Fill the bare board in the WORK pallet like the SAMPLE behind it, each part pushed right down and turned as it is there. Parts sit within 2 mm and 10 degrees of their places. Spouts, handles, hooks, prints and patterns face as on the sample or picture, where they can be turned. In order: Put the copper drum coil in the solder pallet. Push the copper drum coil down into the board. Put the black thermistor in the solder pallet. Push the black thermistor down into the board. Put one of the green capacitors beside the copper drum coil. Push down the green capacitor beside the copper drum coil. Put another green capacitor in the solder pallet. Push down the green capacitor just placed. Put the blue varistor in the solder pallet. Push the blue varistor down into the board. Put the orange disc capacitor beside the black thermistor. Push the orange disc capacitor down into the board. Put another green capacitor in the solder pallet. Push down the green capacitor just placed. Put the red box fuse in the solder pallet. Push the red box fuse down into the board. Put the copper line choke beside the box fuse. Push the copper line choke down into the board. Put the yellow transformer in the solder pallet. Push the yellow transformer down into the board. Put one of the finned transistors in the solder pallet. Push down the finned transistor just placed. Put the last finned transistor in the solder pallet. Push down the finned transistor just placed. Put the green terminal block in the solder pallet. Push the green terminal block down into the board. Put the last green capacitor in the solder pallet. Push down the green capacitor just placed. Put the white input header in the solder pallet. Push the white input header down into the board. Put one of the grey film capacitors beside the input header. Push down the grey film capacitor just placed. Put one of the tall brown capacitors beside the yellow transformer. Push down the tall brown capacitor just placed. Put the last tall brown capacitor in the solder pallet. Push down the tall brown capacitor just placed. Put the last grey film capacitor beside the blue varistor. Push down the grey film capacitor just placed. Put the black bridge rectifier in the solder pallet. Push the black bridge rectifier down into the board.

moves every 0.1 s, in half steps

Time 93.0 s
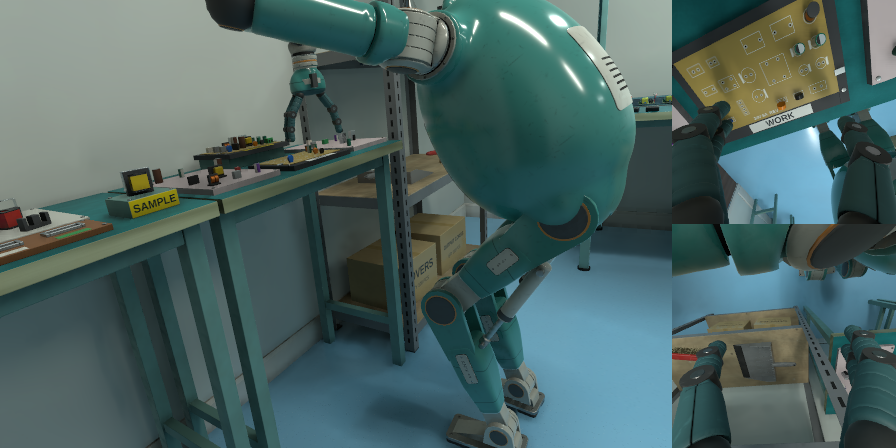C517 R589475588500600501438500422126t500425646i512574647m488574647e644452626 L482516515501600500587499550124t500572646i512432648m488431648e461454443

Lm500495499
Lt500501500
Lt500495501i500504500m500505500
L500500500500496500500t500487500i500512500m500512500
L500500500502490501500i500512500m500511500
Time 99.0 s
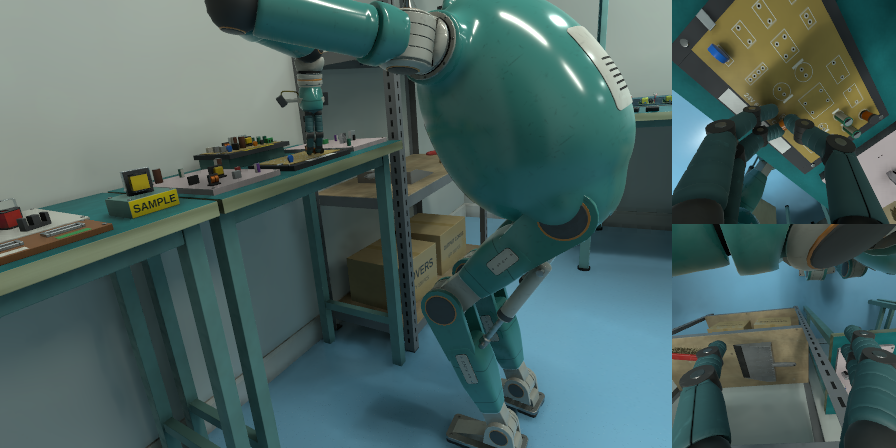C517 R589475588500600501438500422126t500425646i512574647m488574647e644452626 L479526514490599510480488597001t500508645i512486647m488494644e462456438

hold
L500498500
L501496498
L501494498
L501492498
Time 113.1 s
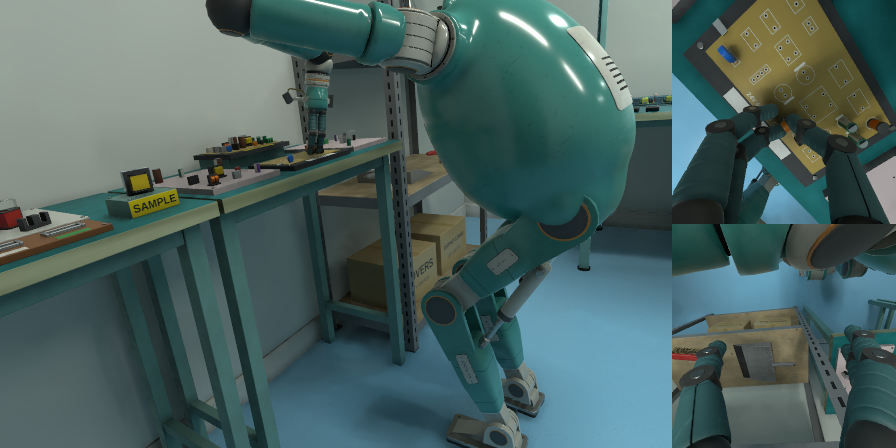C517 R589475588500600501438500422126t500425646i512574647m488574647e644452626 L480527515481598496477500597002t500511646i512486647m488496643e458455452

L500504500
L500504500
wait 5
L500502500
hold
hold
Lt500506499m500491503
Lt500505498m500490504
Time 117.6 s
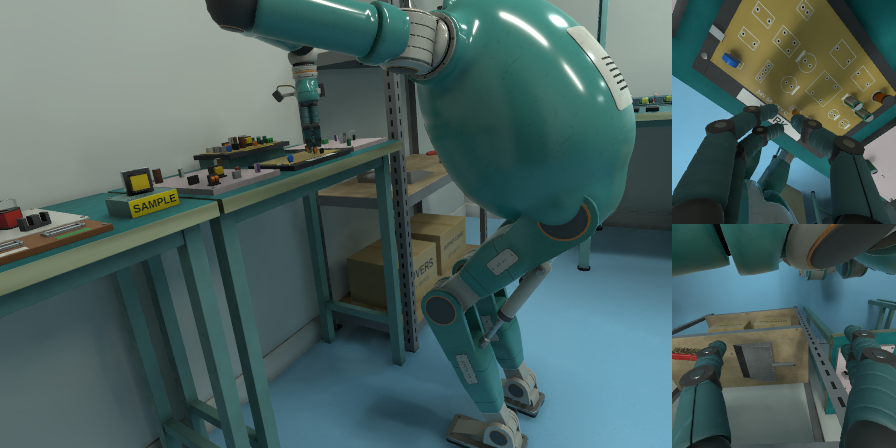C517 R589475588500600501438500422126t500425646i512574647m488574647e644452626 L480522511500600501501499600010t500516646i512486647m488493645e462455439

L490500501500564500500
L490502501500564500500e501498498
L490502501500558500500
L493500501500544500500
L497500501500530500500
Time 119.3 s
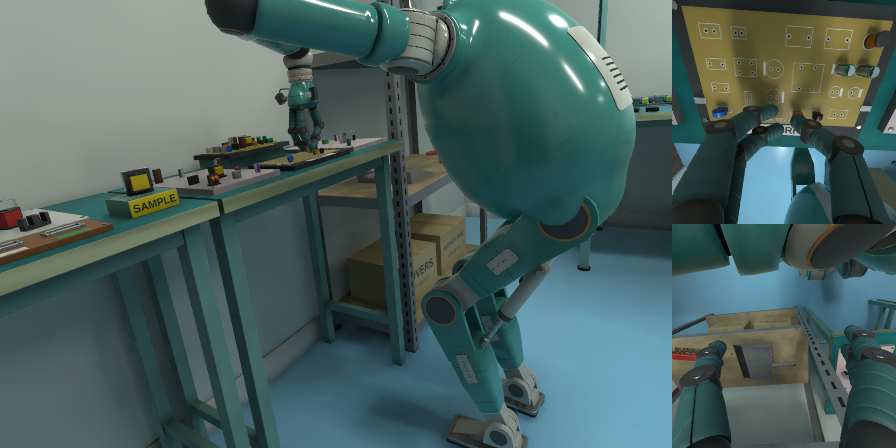C517 R589475588500600501438500422126t500425646i512574647m488574647e644452626 L478524512501600501558499582009t500516646i512486647m488493645e462456439

L500508500
L500510500500500500500
L500510500t500501501
Lt500502502
Lt500504503
Lt500506504
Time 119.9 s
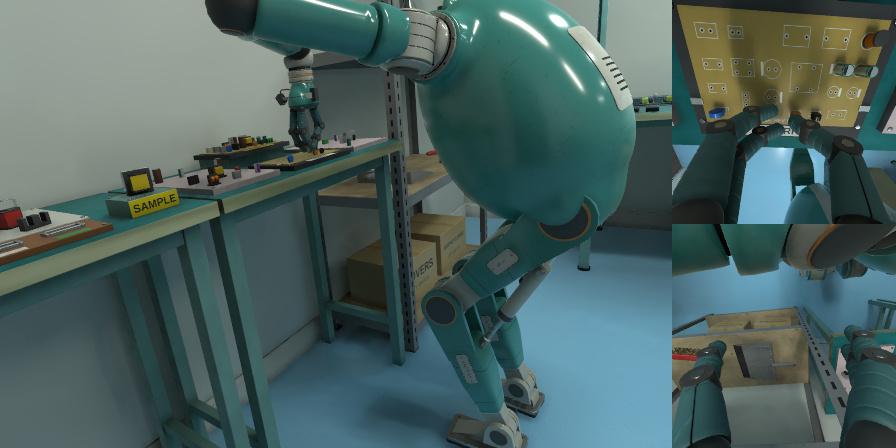C517 R589475588500600501438500422126t500425646i512574647m488574647e644452626 L478524512501600502558498582007t500513645i512486647m488493645e461457439

Lt500507504
Lt500509504
Lt500510503
L498510499t500503500i500498500m500491501
L498498499t500503499
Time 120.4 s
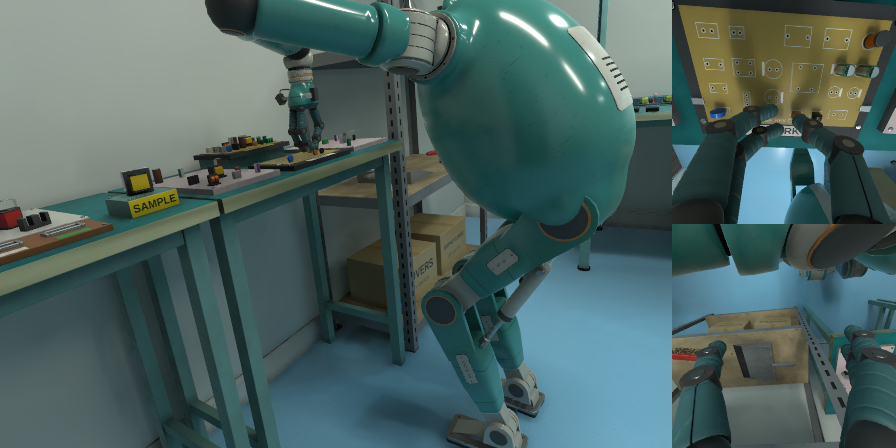C517 R589475588500600501438500422126t500425646i512574647m488574647e644452626 L478524512501600502558498582013t500519647i512485647m488492646e461457439

L494478499498498499500t500500498m500492501
L474466493500488500500t500500499
L448464487499478502500
L414474477500464500500m500499500
L384484470500452500500
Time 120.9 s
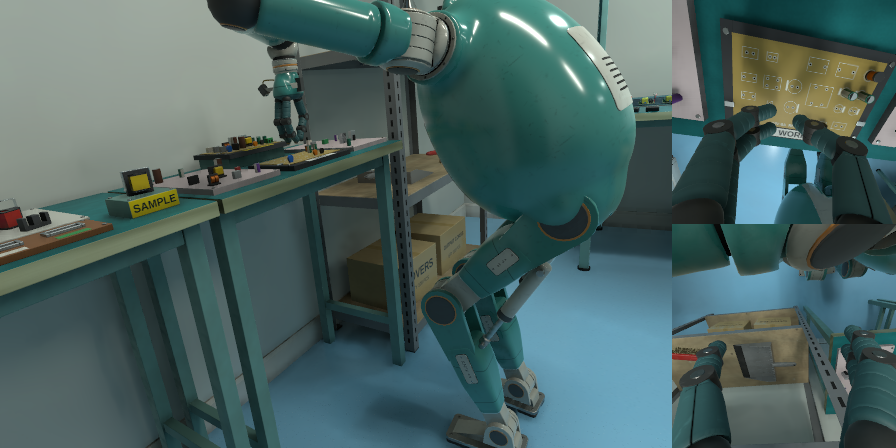C517 R589475588500600501438500422126t500425646i512574647m488574647e644452626 L467517509501600501544499590017t500518645i512484647m488484647e464456434

L368492466500444500500
L365498466497444501500e503498495
L364500465497442501500
L364500465499442502500
L362502464499442502500
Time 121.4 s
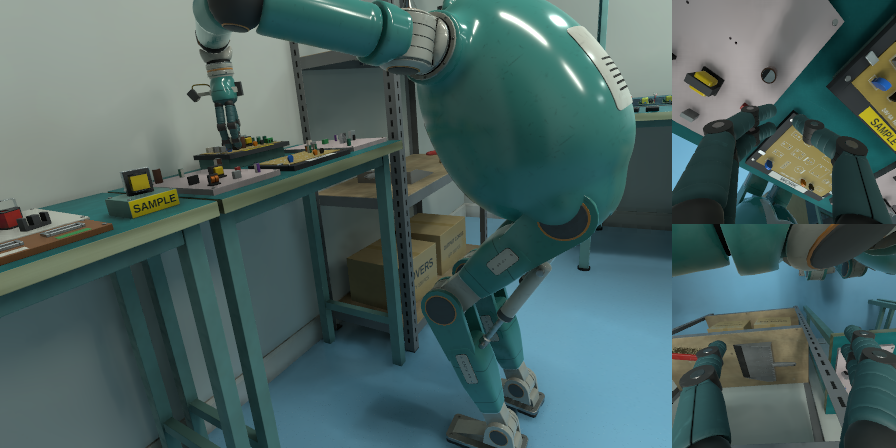C517 R589475588500600501438500422126t500425646i512574647m488574647e644452626 L431516500501600501492499600017t500518645i512484647m488484647e464457433

L365502466499444502500
L377508470499448502500
L397514475501456503500
L433520485501472503500
L464522494498486503500
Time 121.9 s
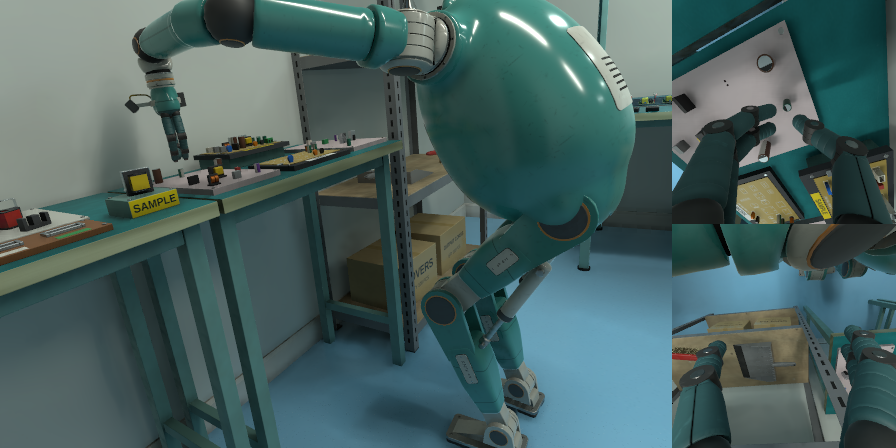C517 R589475588500600501438500422126t500425646i512574647m488574647e644452626 L401518492501600501451499587017t500518645i512484647m488484647e459461444

L487518499
L497514501
L500508500500500500500
hold
hold
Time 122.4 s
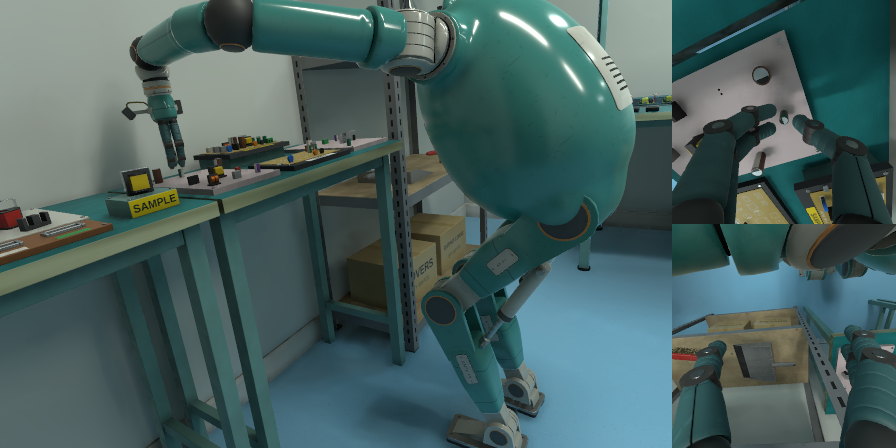C517 R589475588500600501438500422126t500425646i512574647m488574647e644452626 L400521492500600500449500586017t500518645i512484647m488484647e458462445

hold
hold
L502508501
L502514501502500501500
L502520501
L500520500
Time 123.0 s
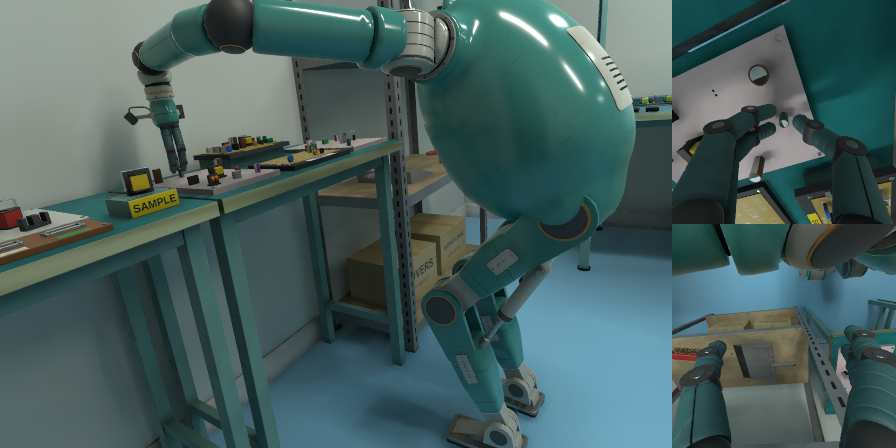C517 R589475588500600501438500422126t500425646i512574647m488574647e644452626 L400525492499600501450499586017t500518645i512484647m488484647e458463444

L500518500
L500512500
L500506500
hold
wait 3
Lt500493501m500506500
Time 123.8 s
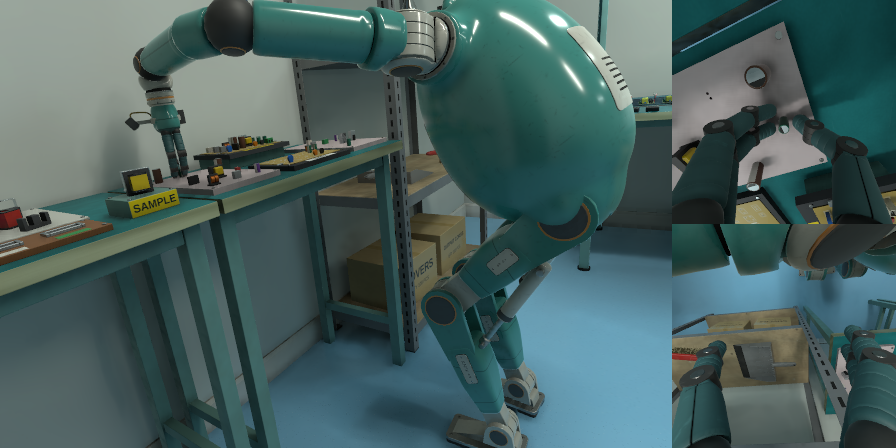C517 R589475588500600501438500422126t500425646i512574647m488574647e644452626 L400527492499600501450499586017t500518645i512484647m488484647e458463444

hold
Lt500494500m500506500
Lm500507499
Lt500497499m500508498
Lt500495499
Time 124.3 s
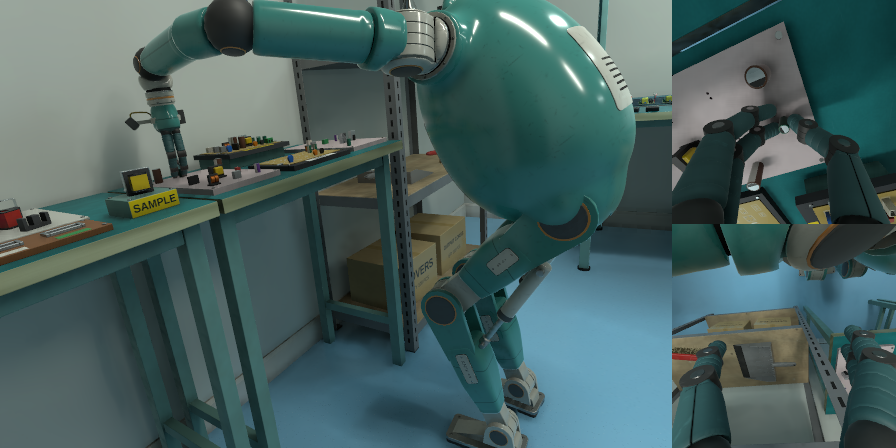C517 R589475588500600501438500422126t500425646i512574647m488574647e644452626 L400527492499600501450499586009t500513646i512484647m488490647e458463444

Lt500494498
Lt500492497
Lt500492496
Lt500491496
hold
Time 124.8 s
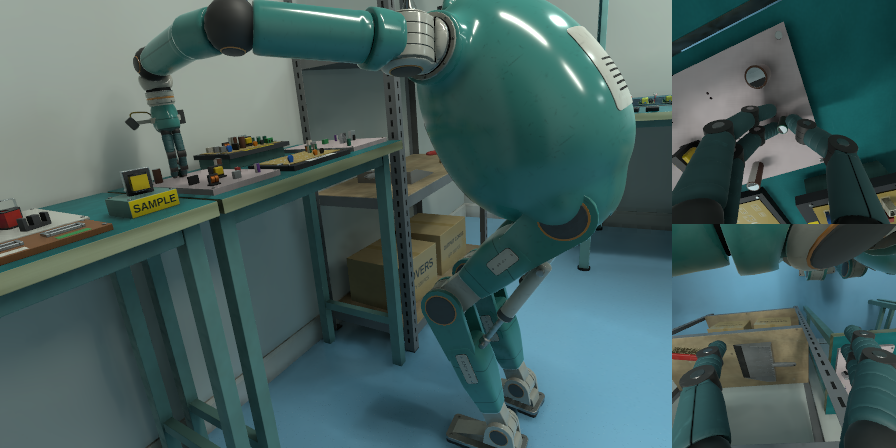C517 R589475588500600501438500422126t500425646i512574647m488574647e644452626 L400527492499600501450499586007t500510645i512484647m488489648e458463444

hold
L500492500
L502480501
L507468504500496500500
L520464509500488500500e506478494
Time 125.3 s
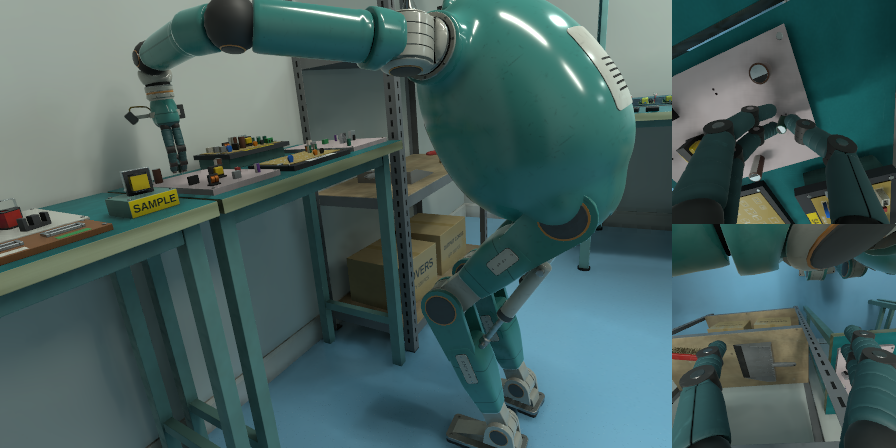C517 R589475588500600501438500422126t500425646i512574647m488574647e644452626 L401523492499600501448499586006t500509645i512484647m488488648e458462444

L552468522500474500500
L584476535501458498500
L607486546502444497500
L623494555503436495500
L629500556503434495500
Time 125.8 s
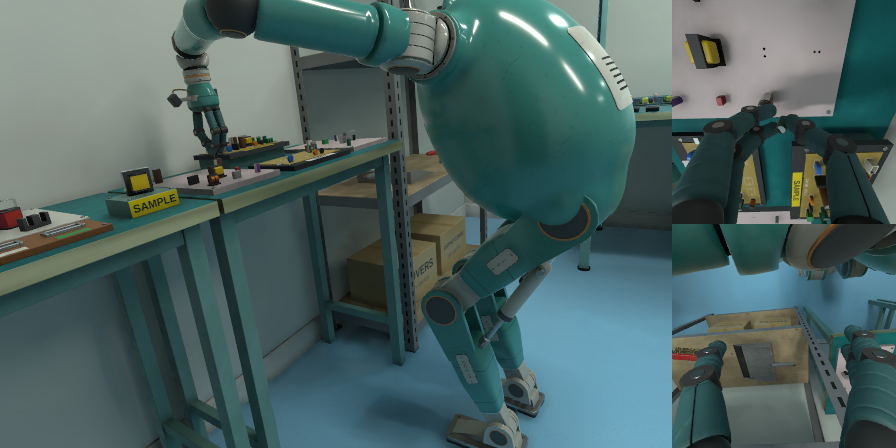C517 R589475588500600501438500422126t500425646i512574647m488574647e644452626 L424518502500600503419498558006t500509645i512484647m488488648e462457437

L629502556503432495500
L629500556503432495500e501488507
L631500557502432492500e496486520
L633500558502432492500e490486534
L627502555502434492500e488486546
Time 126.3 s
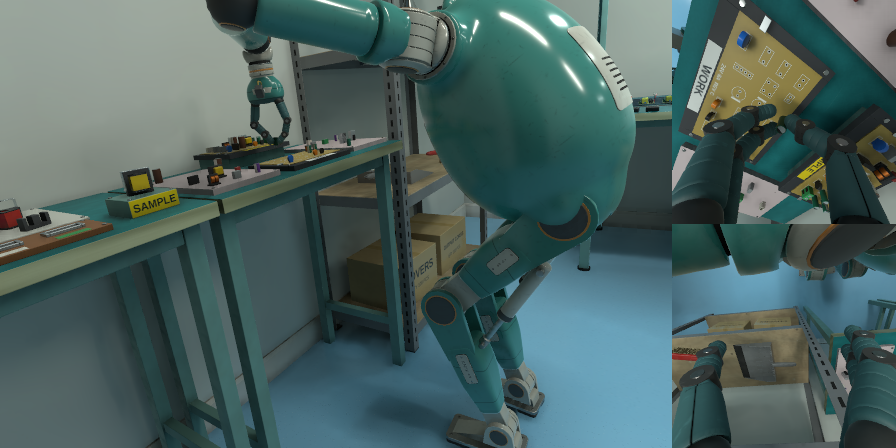C517 R589475588500600501438500422126t500425646i512574647m488574647e644452626 L459518518502600506400502500006t500509645i512484647m488488648e462454440

L616508551502438492500
L596514542502448492500
L562518528501466494500
L532522516500482496500
L512520507499492497500
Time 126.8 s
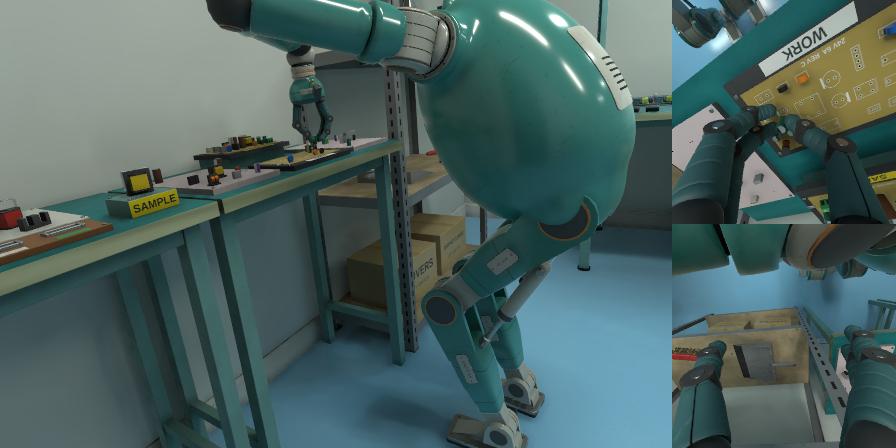C517 R589475588500600501438500422126t500425646i512574647m488574647e644452626 L481521527504600508408506462006t500509645i512484647m488488648e459453451

L503514502
hold
L498502499
hold
hold
hold
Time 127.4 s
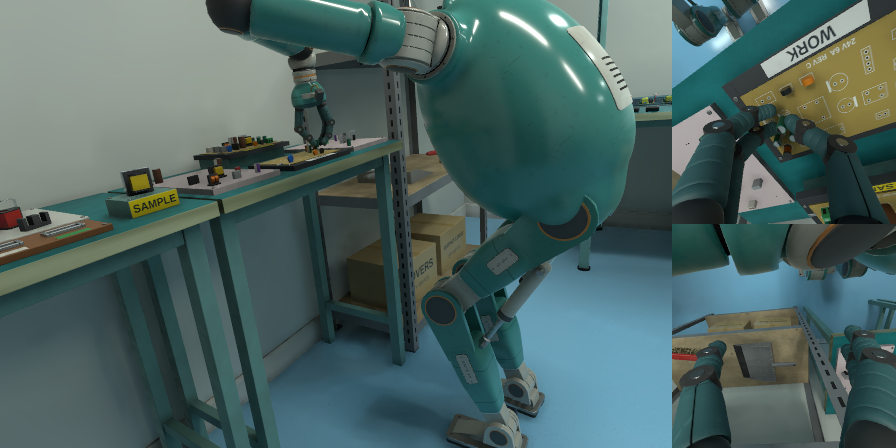C517 R589475588500600501438500422126t500425646i512574647m488574647e644452626 L481523527504600508408507461006t500509645i512484647m488488648e458454452

L500506500503500499500
L498510499
hold
hold
hold
L500500500503498499500
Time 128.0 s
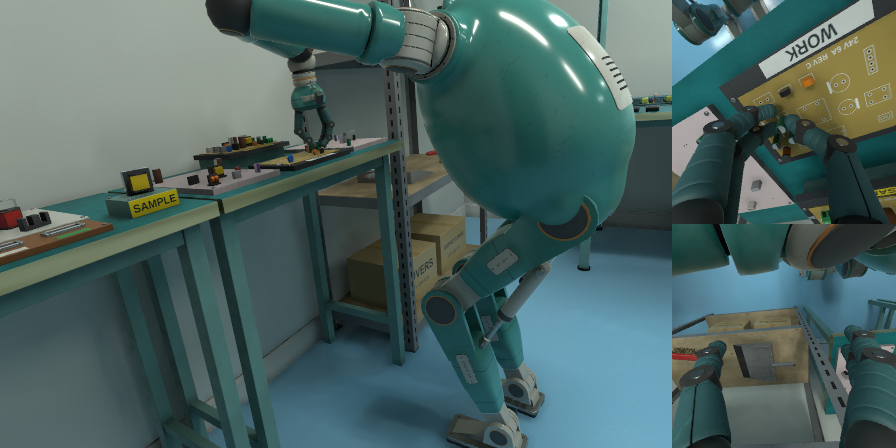C517 R589475588500600501438500422126t500425646i512574647m488574647e644452626 L481525527505600509408508461006t500509645i512484647m488488648e458455451

L500500500504498497500
hold
L500500500501500498500
hold
hold
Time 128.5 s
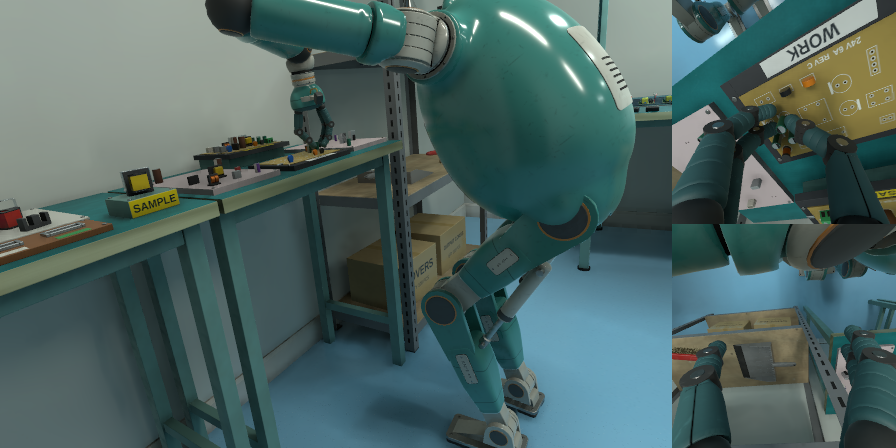C517 R589475588500600501438500422126t500425646i512574647m488574647e644452626 L481525527506599511409510460006t500509645i512484647m488488648e459455449

L500504500
L500508500
L500508500
L500506500500498500500
L502504501500490500500
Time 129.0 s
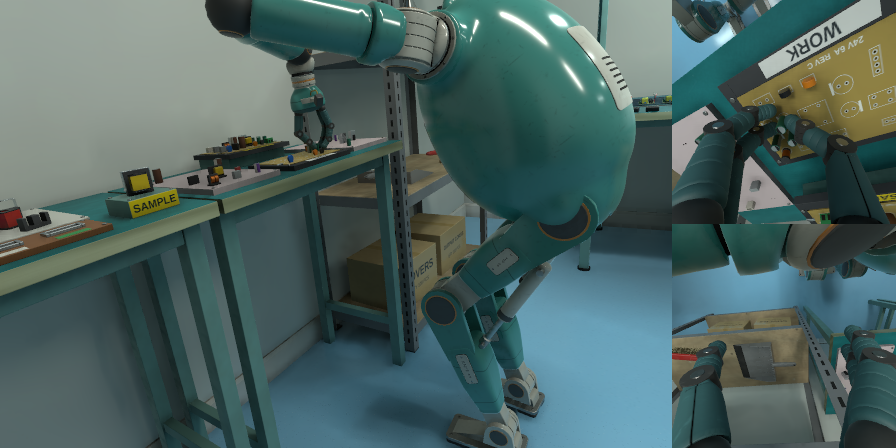C517 R589475588500600501438500422126t500425646i512574647m488574647e644452626 L481526527506599511409510459006t500509645i512484647m488488648e459455450

L502504501500484500500
L500502500500488500500
L500502500
hold
hold
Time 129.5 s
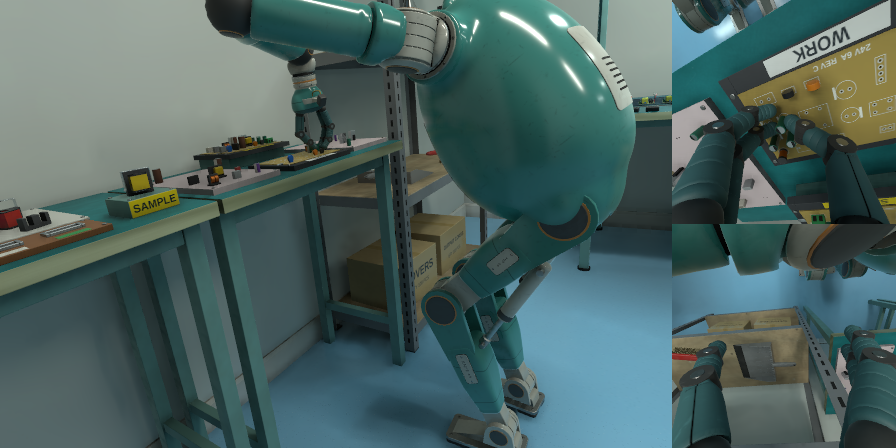C517 R589475588500600501438500422126t500425646i512574647m488574647e644452626 L481526527505599511413510452006t500509645i512484647m488488648e458455450

Lt500502501m500506498
L500500500t500501500m500502499
Li500499500m500499500
Lt500500499i500497500m500497500
Lt500502499i500496500m500496500
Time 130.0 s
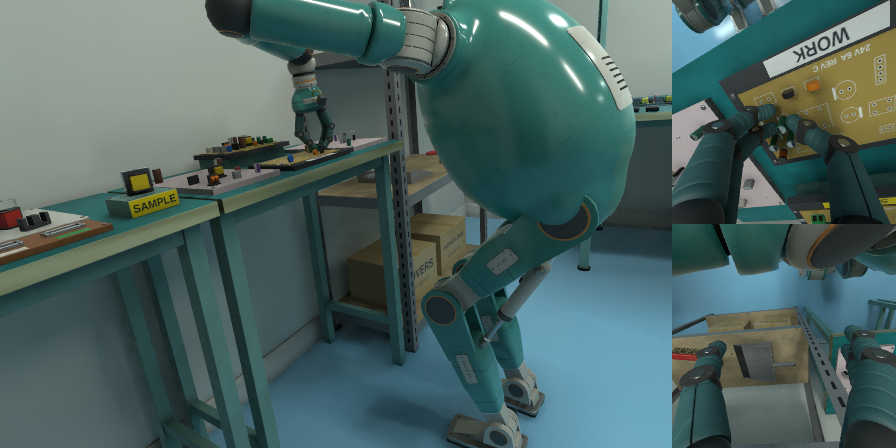C517 R589475588500600501438500422126t500425646i512574647m488574647e644452626 L481526527505599511413510452009t500511645i512483647m488486648e459455450

Lt500504500i500495500m500496500
Lt500507500i500498500m500495499
Lt500506501i500501500m500498499
Li500503500
L500494500i500503500
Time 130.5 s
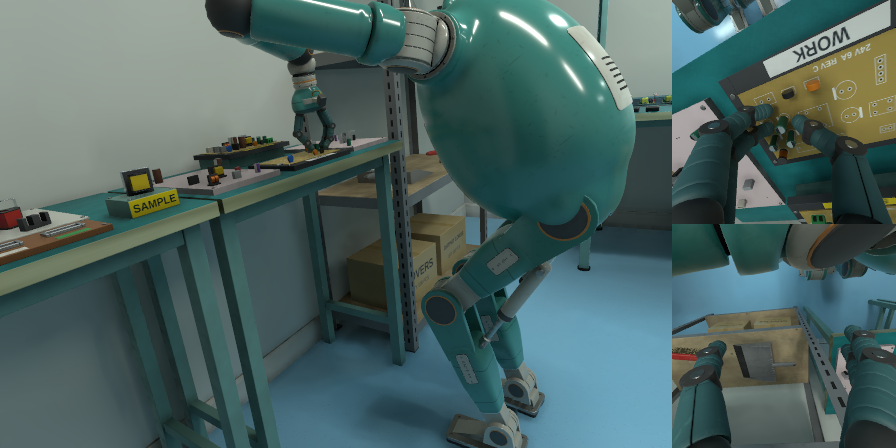C517 R589475588500600501438500422126t500425646i512574647m488574647e644452626 L481526527505599511413510452019t500518645i512480647m488482647e458456450

L500488500
L501480503499502502500
L504474505496504503500e502484513
L514474512490508506500e499478538
L520482518486512508500e498478561
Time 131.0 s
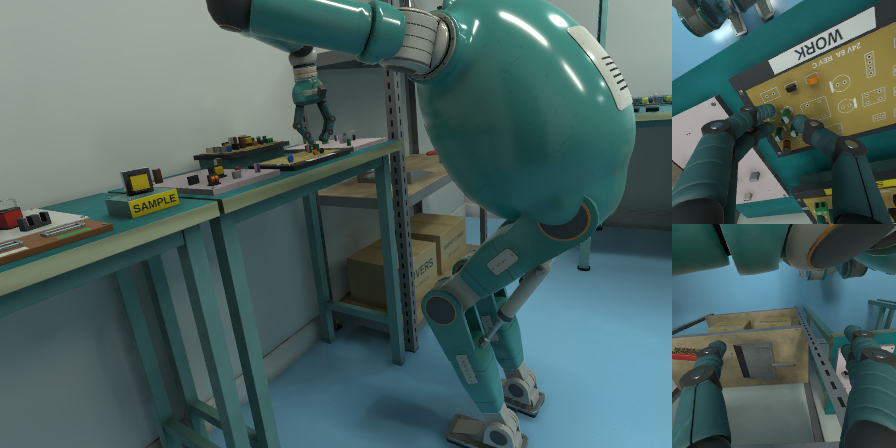C517 R589475588500600501438500422126t500425646i512574647m488574647e644452626 L482521528503600508411506455019t500518645i512482647m488482647e459452453

L518494517486510508500e496488557
L512504511490508506500
L506508506
L502506501
L500508500
